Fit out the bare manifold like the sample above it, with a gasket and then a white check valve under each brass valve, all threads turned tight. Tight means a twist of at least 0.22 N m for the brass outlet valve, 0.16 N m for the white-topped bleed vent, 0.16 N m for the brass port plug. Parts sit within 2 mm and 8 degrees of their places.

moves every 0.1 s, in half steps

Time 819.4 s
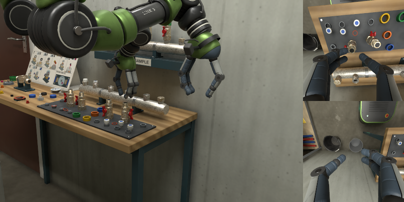C516 R531548436499600500416500554037t500472646i512527647m488527647e456509387 L475569502499600500431499573027t500522646i512478646m488478647e403505468

hold
hold
hold
hold
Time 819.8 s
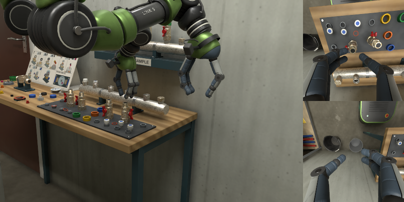C516 R531548436499600500416500554037t500472646i512527647m488527647e456509387 L475569502500600500431500573027t500522646i512478646m488478647e404505468

L498518498
L498538498500500498500
L498550498
L498548500
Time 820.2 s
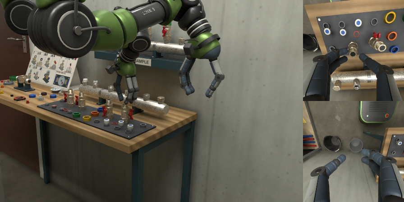C516 R531548436499600500416500554037t500472646i512527647m488527647e456509387 L475575502500600500431500573027t500522646i512478646m488478647e404505468

L498534500
hold
hold
hold
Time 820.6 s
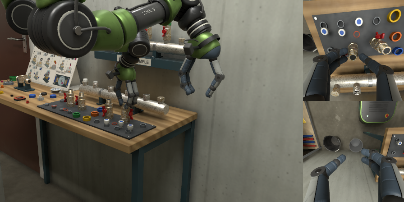C516 R531548436499600500416500554037t500472646i512527647m488527647e456509387 L475578502500600500431500573027t500522646i512478646m488478647e405504469

hold
Lt500495500i500504500m500506500
hold
Lt500495500m500506500
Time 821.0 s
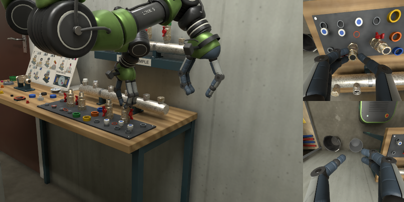C516 R531548436499600500416500554037t500472646i512527647m488527647e456509387 L475578502500600500431500573019t500518646i512481646m488483647e405505469

Lt500495500i500504500m500506499
Lt500495500i500504500m500506500
Lt500499500i500504500m500506500
Li500504501m500500499
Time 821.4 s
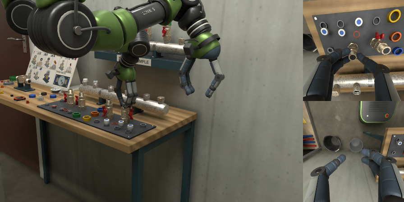C516 R531548436499600500416500554037t500472646i512527647m488527647e456509387 L475578502500600500431500573014t500517646i512485647m488487648e405505469

Li500505500m500500499
Lt500498499i500501500m500502499
Lt500494498i500502499m500506499
Lt500491497i500503498m500507498
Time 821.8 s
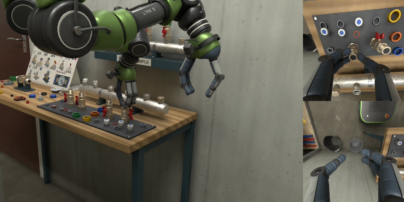C516 R531548436499600500416500554037t500472646i512527647m488527647e456509387 L475578502500600500431500573013t500517646i512486647m488487647e405505469

Lt500492497i500504498
L496486501
L492460508i500505498m500507498
L482440529500508500500
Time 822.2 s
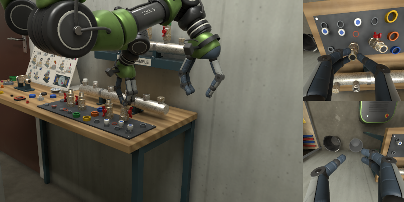C516 R531548436499600500416500554037t500472646i512527647m488527647e456509387 L475576502500600500431500573012t500515645i512486647m488487647e404505469

L466434557500522500500
L451440583500536498500t500493498i500506498m500508497
L439450600498544498500t500492497
L433456610498548498500i500507497m500509496
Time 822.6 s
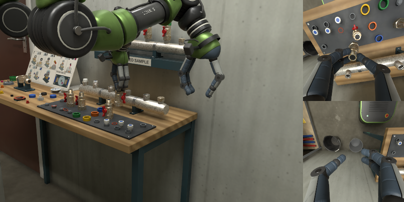C516 R531548436499600500416500554037t500472646i512527647m488527647e456509387 L467565517501600498448502585012t500515645i512486647m488487647e396507469

L432462614498548500500
L432464614500550500500
L434464614500550500500
L432464614500550498500
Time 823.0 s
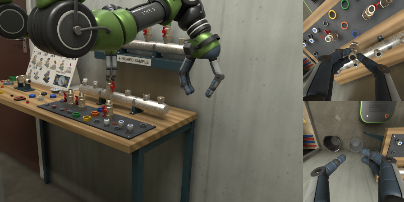C516 R531548437499600500416500554037t500472646i512527647m488527647e456509387 L455559537500600496475504597011t500515645i512486646m488487647e390508471

L432462614500548498500
L432464614500548498500
L434464614500550500500
L434464614500548500500
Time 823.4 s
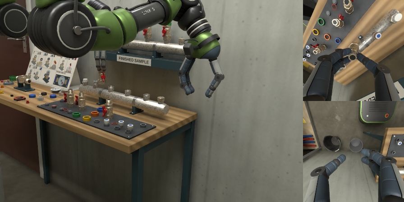C516 R531548437500600500416500554037t500472646i512527647m488527647e456509387 L444553556500600494504506600011t500515645i512486646m488487647e388508475

L433466612500544500500
L442480597500534500500
L458504569500520500500
L476518536
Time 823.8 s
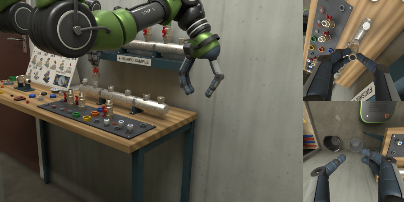C516 R531548437500600500416500554037t500472646i512527647m488527647e455509387 L435551572499600494522506597011t500515645i512486646m488487647e388506484

L489516513
hold
hold
L500498498
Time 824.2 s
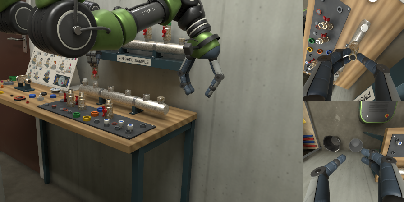C516 R531548436500600500416500554037t500472646i512527647m488527647e455509387 L434553573499600494522506597011t500515645i512486646m488487647e388506484

hold
L500500498
L502512498
L503526497m500510496
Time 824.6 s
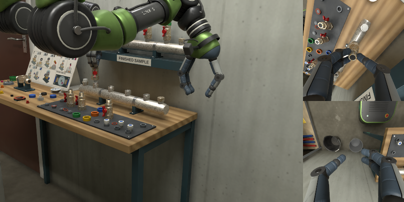C516 R531548437500600500416500554037t500472646i512527647m488527647e455509387 L434554573499600494522506597011t500515645i512486646m488487647e388506484

L503530497
L502526498
L500514498
hold
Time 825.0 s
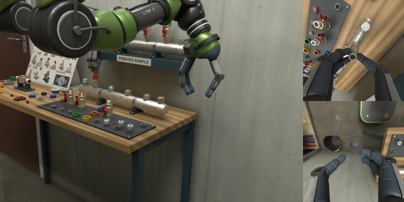C516 R531548437500600500416500554037t500472646i512527647m488527647e455509387 L435559573499600494522506597011t500515645i512486647m488487647e388506484

hold
hold
hold
Lt500504499i500497499m500497499
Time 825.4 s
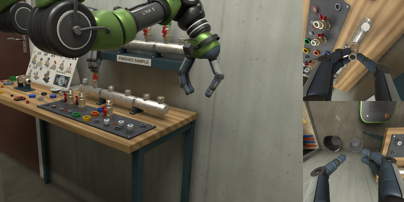C516 R531548437500600500416500554037t500472646i512527647m488527647e455509387 L435559573499600494522506597012t500515645i512486646m488487647e388506484

Lt500507501i500496500m500496500
Lt500509503i500493502m500493502
L500498498t500510502i500493502m500493502
Lt500510502i500493502m500493502
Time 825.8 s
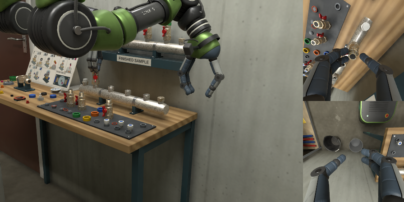C516 R531548437500600500416500554037t500472646i512527647m488527647e455509387 L435559573499600494522506597029t500526647i512479648m488481648e388506484

L498500498t500510502i500493502m500493502
Lt500510501i500493501m500493501
Lt500510501i500493501m500493501
Lt500508500i500493501m500494501
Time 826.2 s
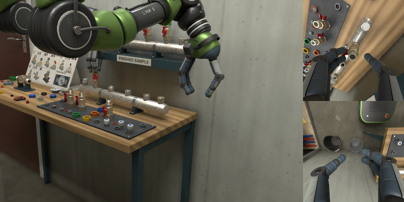C516 R531548437500600500416500554037t500472646i512527647m488527647e455509387 L435559573499600494522506597048t500537649i512471649m488474650e388506484

Lt500508500i500493501m500493501
Lt500507499i500494500m500493501
Lt500507499i500495500m500493501
Lt500506499i500495500m500493501
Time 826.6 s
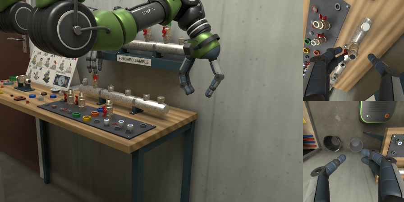C516 R531548437500600500416500554037t500472646i512527647m488527647e455509387 L435559573499600494522506597062t500546648i512464650m488468650e388506484

Lt500507499i500495500m500493501
L505500493t500501498i500490497m500487496
L516502482504498499500t500508498i500483497m500480496
L525506466506496499500t500509498i500483497m500480496
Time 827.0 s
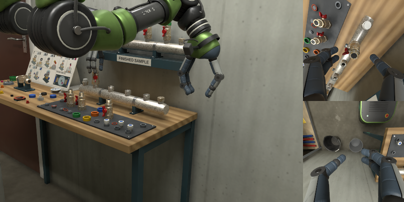C516 R531548437500600500416500554037t500472646i512527647m488527647e455509387 L436559572499600495522505597083t500552646i512452648m488453648e388506484

L531512448508496498500
L523524429508498498500
L503536415
L478540415504500499500
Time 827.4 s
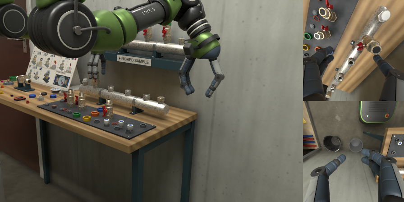C516 R531548436499600500416500554037t500472646i512527647m488527647e455509387 L439564560500600499521501598098t500558645i512443647m488443647e385508475

L458530425
L443518447502500500500
L433508476
L434504507t500499501
